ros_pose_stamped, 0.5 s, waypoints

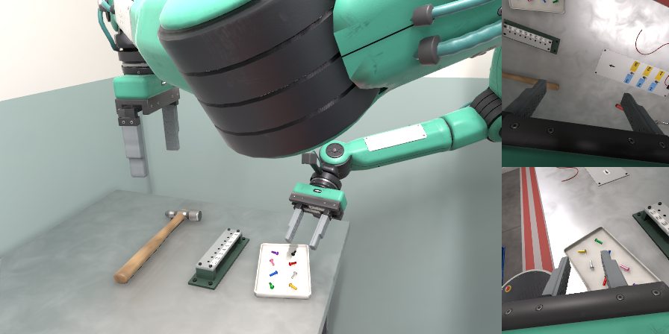R 457 -196 79, 30 77 -57, 93 -37 -2, 45. L 661 -7 321, 0 0 -100, 0 100 0, 110. Camera 406 511 505, 20 -92 -35, -98 -20 -3
right_pose: {position: {x: 0.4568, y: -0.1964, z: 0.0790}, orientation: {x: -0.735, y: -0.494, z: -0.381, w: 0.267}}
right_gripper: {position: 0.0451}
left_pose: {position: {x: 0.6610, y: -0.0066, z: 0.3209}, orientation: {x: 0.000, y: -1.000, z: -0.001, w: 0.001}}
left_gripper: {position: 0.1100}

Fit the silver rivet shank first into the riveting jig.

right_pose: {position: {x: 0.4689, y: -0.1850, z: 0.0246}, orientation: {x: -0.726, y: -0.509, z: -0.377, w: 0.270}}
right_gripper: {position: 0.0161}
left_pose: {position: {x: 0.6610, y: -0.0064, z: 0.3208}, orientation: {x: 0.000, y: -1.000, z: -0.001, w: 0.001}}
